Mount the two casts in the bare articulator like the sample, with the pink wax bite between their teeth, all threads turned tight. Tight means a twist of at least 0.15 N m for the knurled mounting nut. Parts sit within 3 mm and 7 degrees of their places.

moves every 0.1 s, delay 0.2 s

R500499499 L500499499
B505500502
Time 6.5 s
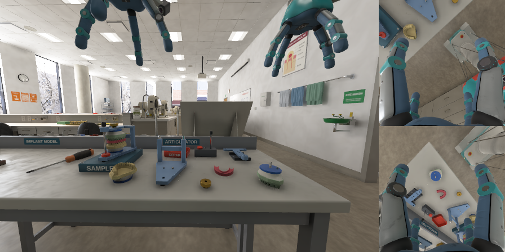C506 R562473323500600499400500494126t500427623i572500623m500572623r428500623e612433272 L472471307499600500600501507126t500573623i573500623m500427623r427500623e411430272

B517500507
B531500514
B543501520
B551501525
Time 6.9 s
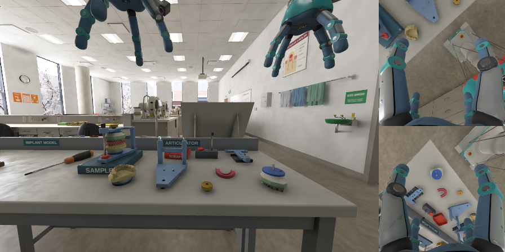C506 R562473323500600500400500494126t500427623i572500623m500572623r428500623e612434271 L472471307499600500600501507126t500573623i573500623m500427623r427500623e411431272

B555501525
B552502519
B543503514
B530503506
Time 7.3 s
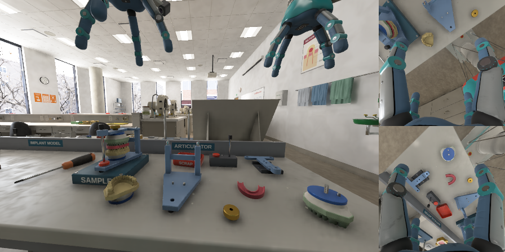C506 R562473323500600499400500494126t500427623i572500623m500572623r428500623e612434268 L472471307499600499600501507126t500573623i573500623m500427623r427500623e411430270

R500496495 B515504494
hold
hold
hold
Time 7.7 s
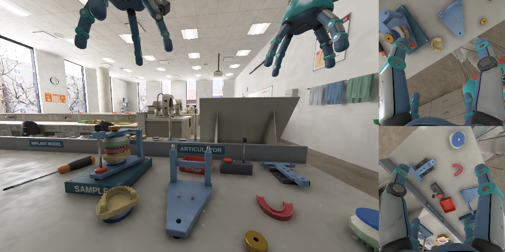C506 R562473323500600499400500494126t500427623i572500623m500572623r428500623e612433272 L472471307499600499600501507126t500573623i573500623m500427623r427500623e410430271

hold
hold
hold
hold
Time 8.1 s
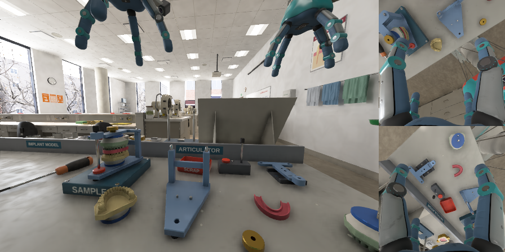C506 R562473323500600499400500494126t500427623i572500623m500572623r428500623e612433272 L472471307499600499600501507126t500573623i573500623m500427623r427500623e411430272

hold
hold
R495507504500489500500t500503500i497500500m500497500r503500500 L490508506500501500500t500497500i497500500m500503500r504500500 B500500500
R489515509500478500500t500512500i489500500m500489500r511500500 L480517513500503500500t500488500i488500500m500512500r512500500
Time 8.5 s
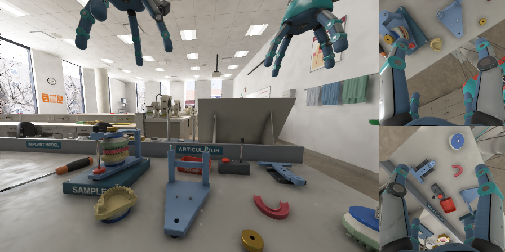C506 R562473323500600499400500494126t500427623i572500623m500572623r428500623e612433272 L472471307499600499600501507126t500573623i573500623m500427623r427500623e411430272

R484521514500470500500i488500500m500488500r512500500 L471525521500504500500t500492502i490500503m500510503r510500503
R482523517500465500500t500510499i489500499m500489499r511500499 L468529524500504500500t500499500i499500500m500501500r501500500
R482525517501463500500t500507499i490500499m500490499r510500499 L467530524500504500500t500500499i497500499m500503499r503500499
R482525516501463501500t500506500i489500500m500489500r511500500 L467530524501505500500i499500498m500501498r501500498
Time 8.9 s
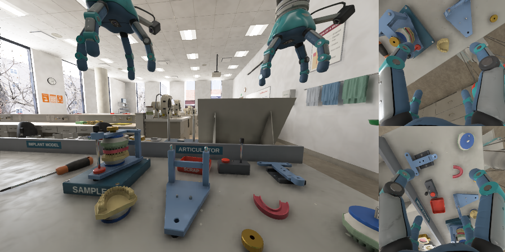C506 R558480328500600499408500460110t500438623i562500624m500562624r438500624e609436277 L463479314499600499600501503114t500564624i564500624m500436624r436500624e406435273

R482525516500463501500t500505500i488500500m500488500r512500500 L467530524501505500500t500497499i498500499m500502499r502500499
R482525516500464500500t500505500i488500500m500488500r512500500 L468529523501504500500t500496500
R482525516501463500500t500507500i488500500m500488500r512500500 L472524520501504500500t500489502i484500502m500516502r516500502
R482525516501463500500t500508500i488500500m500488500r512500500e483515515 L477519515500503500500t500498500i498500500m500502500r501500500
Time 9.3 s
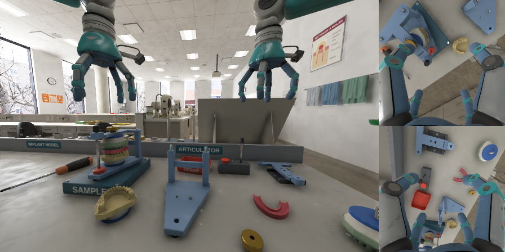C506 R550492335500600499442499418091t500445623i550500623m500550623r450500623e603443285 L449493325499600500600500496112t500564623i563500623m500437623r438500623e397444275

R483525516501463500500t500509500i488500500m500488500r512500500e481515515 L488510508t500495501i491500501m500509501r509500501
R482525516501463500500t500509500i488500500m500488500r512500500 Lt500504499i506500499m500494499r494500499
R482525516500463500500t500509500i495500500m500495500r505500500 L500499499i505500499m500495499
R482525516500463501500t500512500i495500500m500495500r505500500 L500498499
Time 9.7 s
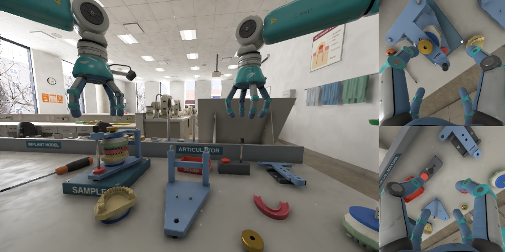C506 R542504343501600500494500400068t500454623i536500623m500536623r464500623e595450292 L441500330500600499600500493099t500558624i555500624m500445624r444500624e394450276

R482528516501464501500t500512500i496500500m500496500r504500500 Lr497500499
R483531516501465500500t500502500i494500499m500494499r506500499
R487533512501472500500t500509497i482500494m500482494r518500494
R491532508501481500500t500502499i498500499m500498499r502500499
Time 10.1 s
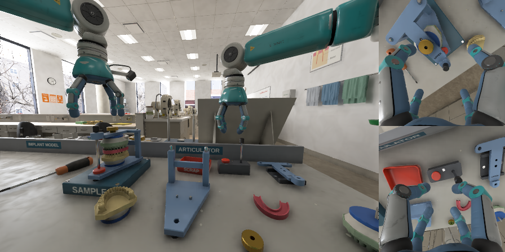C506 R534516350500600499546500411049t500468623i530500623m500530623r470500623e586459298 L441500331500600500600500493108t500561623i560500623m500440623r440500623e394450276

R496519503500490500500t500510498i490500497m500490497r510500497
R499506500t500500502i508500503m500508503r492500503
hold
hold
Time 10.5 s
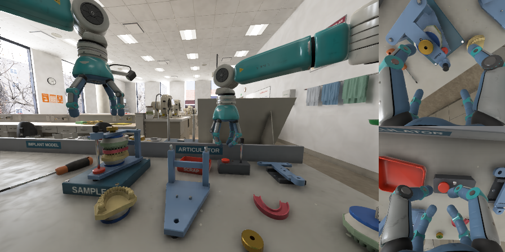C506 R531527353500600499566499425034t500473621i521500621m500521621r479500621e580467301 L441500330500600500600500493108t500561623i561500623m500439623r439500623e394450276

hold
hold
R500497499i501500500m500501500 L500498498
R500496499 L500497498
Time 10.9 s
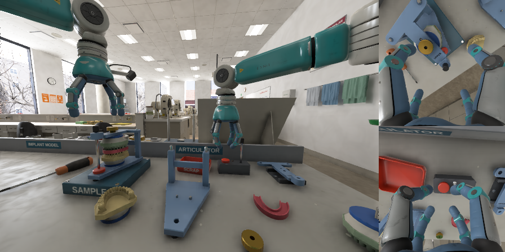C506 R531527353500600499566499425043t500471623i528500623m500528623r472500623e580468301 L441500330500600500600500493108t500561623i561500623m500439623r439500623e394450276

hold
hold
hold
R502514497
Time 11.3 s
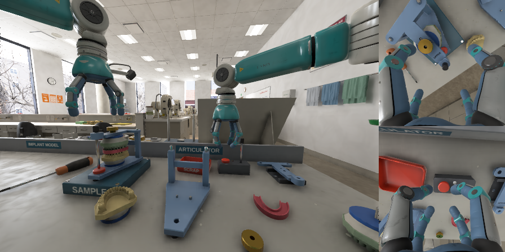C506 R531527353500600500566499425044t500471624i528500623m500528623r472500623e580467301 L441500330500600500600500493108t500561623i561500623m500439623r439500623e394450276

R503528496
R503531497
R501523498
R500512498
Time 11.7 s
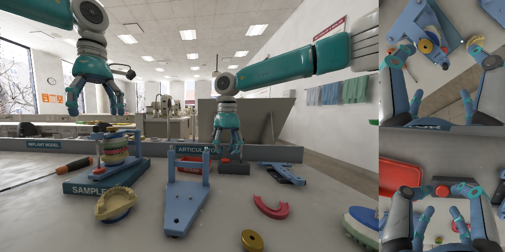C506 R532535353500600499566499425044t500471624i528500623m500528623r472500623e581470301 L441500330500600500600500493108t500561623i561500623m500439623r439500623e394450276

hold
hold
Rt500505500i496500500m500496500r504500500
Rt500506500i495500500m500495500r505500500
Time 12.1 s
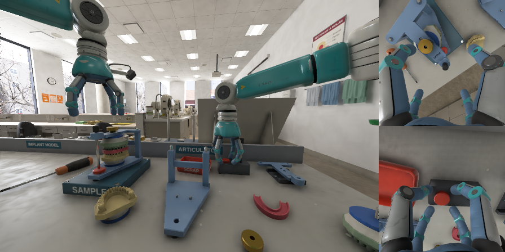C506 R532540352500600499566499425044t500471624i528500623m500528623r472500623e582474301 L441500330500600500600500493108t500561623i561500623m500439623r439500623e394450276

Rt500506500i495500500m500495500r505500500
Rt500506500i495500500m500495500r505500500
Rt500506500i495500500m500495500r505500500
Rt500506500i495500500m500495500r505500500
Rt500506500i495500500m500495500r505500500
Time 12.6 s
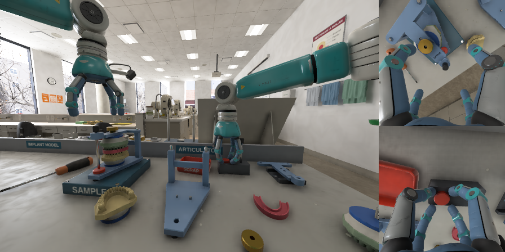C506 R532540352500600499566499425033t500478624i524500623m500524623r477500623e582474301 L441500330500600500600500493108t500561623i561500623m500439623r439500623e394450276

Rt500501499i495500500m500495500r505500500
R500499499i499500500m500495500r505500500
Rt500504498i497500499m500498499r502500499
Rt500511496i488500495m500489495r510500495
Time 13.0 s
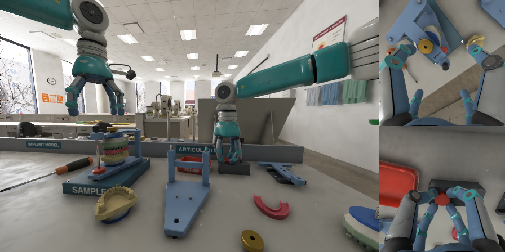C506 R532540352500600500566499425024t500482624i520500624m500519623r481500623e582474301 L441500330500600500600500493108t500561623i561500623m500439623r439500623e394450276

Rt500517493i479500489m500481489r519500489
Rt500517492i477500487m500478488r521500488
Ri478500488r520500489
hold
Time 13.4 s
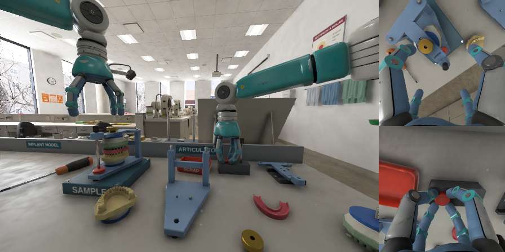C506 R532540352500600500566499425022t500483623i519500624m500518623r483500623e582474301 L441500330500600500600500493108t500561623i561500623m500439623r439500623e394450276

Rm500479488
Rt500517491i478500488r520500489
R500497499
R500488498i477500487m500478487r521500488
R498477496501498500500t500518490i476500486m500477486r522500487
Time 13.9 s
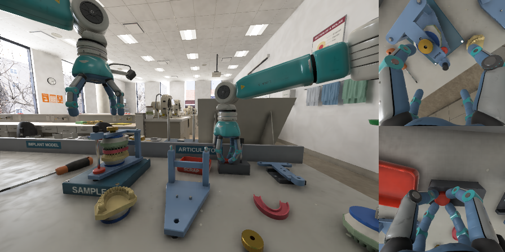C506 R532540352500600500566499425021t500483623i518500623m500517623r484500623e582474301 L441500330500600500600500493108t500561623i561500623m500439623r439500623e394450276

R492468488501491500500t500518490m500479488r520500488
R485463477500483500500
R479461469500477500500
R476462463500473500500
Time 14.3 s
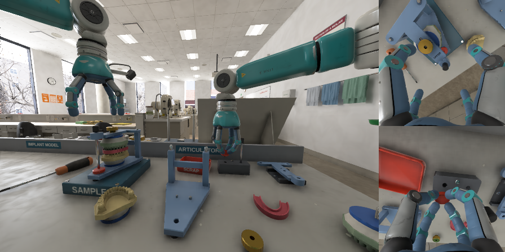C506 R529530349500600500573500431018t500484623i517500622m500515622r486500622e583469301 L441500330500600499600500493108t500561623i561500623m500439623r439500623e394450276

R474465460500470500500
R473469459500469500500e493480496
R472479458500468500500
R472491458500468500500
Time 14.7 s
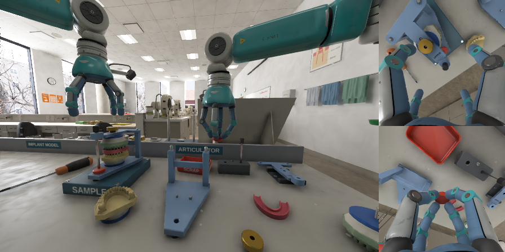C506 R519515334500600500594500466018t500484623i517500622m500515622r486500622e583460299 L441500330500600500600500493108t500561623i561500623m500439623r439500623e394450276

R472508459500469500500
R473523460499470500500
R474533461499471500500i478499487m501480488r520499488
R476536463500472500500i478499487m501480487r520499487
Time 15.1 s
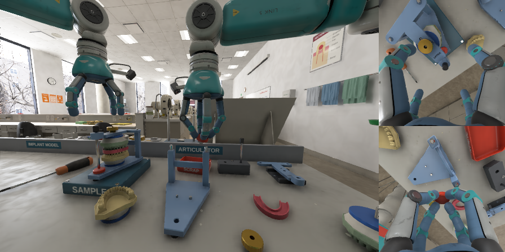C506 R507514316500600501599500512018t500484623i517500622m500515622r486500622e578457299 L441500330500600500600500493108t500561623i561500623m500439623r439500623e394450276

R479537468500476500500i478499487m501480487r520499487
R483535474500481501500i478498487m501480487r520498487
R489532483500488501500i478498487m501480487r520498487
R495525492500494500500i478498487m501480487r520498487
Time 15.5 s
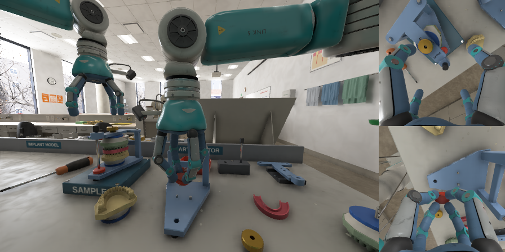C506 R497530302501600500587499549018t500484623i517500622m500515622r486500622e569465301 L441500330500600500600500493108t500561623i561500623m500439623r439500623e394450276

R498514497i478498487m501480487r520498487
Ri478498487m501480487r520498487
Ri478498487m501480487r520498487
Ri478498487m501480487r520498487
